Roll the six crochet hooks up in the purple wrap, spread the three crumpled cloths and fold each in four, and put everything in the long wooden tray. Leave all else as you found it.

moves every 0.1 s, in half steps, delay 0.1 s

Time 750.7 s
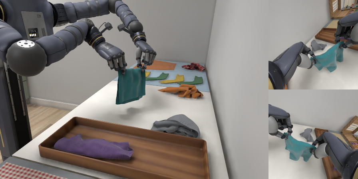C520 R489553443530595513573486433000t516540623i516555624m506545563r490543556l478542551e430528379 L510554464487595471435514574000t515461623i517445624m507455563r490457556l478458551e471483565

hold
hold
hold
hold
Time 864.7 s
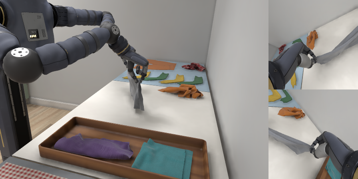C520 R512558444506600507597492523000t516540622i516556624m507545563r490543556l478542551e429531380 L496558508509599492401508493000t517459623i516445624m507455563r490457556l478458551e456502590

R560492502503480497500 L516490491498488496500
R560498507501480497500 L516500493499488498500
R560502508501480497500 L518502492497488499500
R561504510504480498500 L521504493497488499500
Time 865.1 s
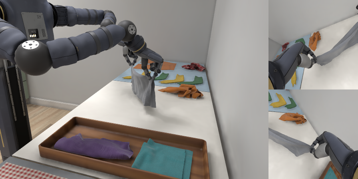C520 R523557445506599509593491535000t516540622i516556624m507545563r490543556l478542551e435527387 L500557507511599492402510485000t517459623i516445624m507455563r490457556l478458551e460502586

R563506509504480498500 L520506491499488498500
R552506508501484497500 L516506493501490497500
R526504504499492498500 L509504496
R506500499
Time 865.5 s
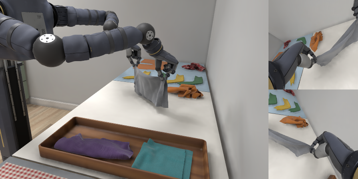C520 R535558448506599511588490547000t516540622i516556624m507545563r490543556l478542551e441524397 L504558505513599493403511477000t517459623i516445624m507455563r490457556l478458551e462503583

hold
hold
hold
R500502500
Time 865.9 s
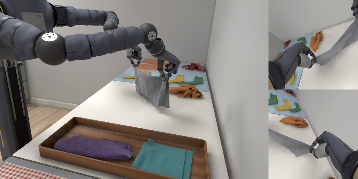C520 R535558447506599511587489547000t516540622i516556624m507545563r490543556l478542551e440524397 L504558505513599493403511477000t517459623i516445624m507455563r490457556l478458551e462503583

R500502500
R500502500
hold
hold
